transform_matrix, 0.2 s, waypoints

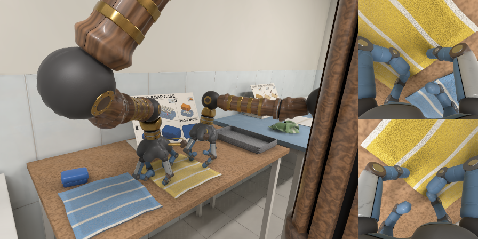R 503 -16 840, -1 18 -98, 98 17 2, 61, tips 0 -39 177, 34 0 132, 0 42 179, -34 0 132. L 461 206 839, 5 -17 -98, -98 -18 -2, 60, tips 0 37 177, 34 0 132, 0 -42 179, -34 0 132. Base. Camera -227 548 1292, 82 -51 -27, -52 -86 4
right matrix: -0.175 0.985 -0.013 0.503 0.969 0.174 0.175 -0.016 0.175 0.018 -0.984 0.840; gripper: 0.061; thumb: 0.000 -0.039 0.177; index: 0.034 0.000 0.132; middle: 0.000 0.042 0.179; ring: -0.034 0.000 0.132
left matrix: 0.176 -0.983 0.049 0.461 -0.969 -0.182 -0.169 0.206 0.175 -0.018 -0.984 0.839; gripper: 0.060; thumb: 0.000 0.037 0.177; index: 0.034 0.000 0.132; middle: 0.000 -0.042 0.179; ring: -0.034 0.000 0.132
base: 0.000 0.000 0.000

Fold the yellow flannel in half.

right matrix: -0.174 0.985 -0.015 0.503 0.969 0.174 0.175 -0.015 0.175 0.016 -0.984 0.839; middle: 0.000 0.042 0.178; ring: -0.035 0.000 0.132
left matrix: 0.176 -0.983 0.047 0.462 -0.969 -0.181 -0.168 0.206 0.174 -0.016 -0.985 0.839; gripper: 0.049; thumb: 0.000 0.032 0.182; middle: 0.000 -0.036 0.180
